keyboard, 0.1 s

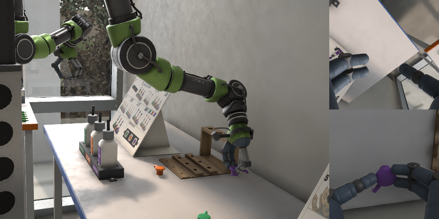R 234 409 1098, -1 100 1, -31 -1 95, 21, tips 0 -19 128, 12 19 130, -12 20 130. L -406 222 1616, 0 100 0, -90 0 43, 45, tips 0 32 130, 12 -31 131, -12 -31 131. Base. Camera 464, 1 20 98, 100 -5 0

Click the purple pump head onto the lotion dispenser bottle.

R> a23 r6 w4 i1 e7 l1 x15 L> x1
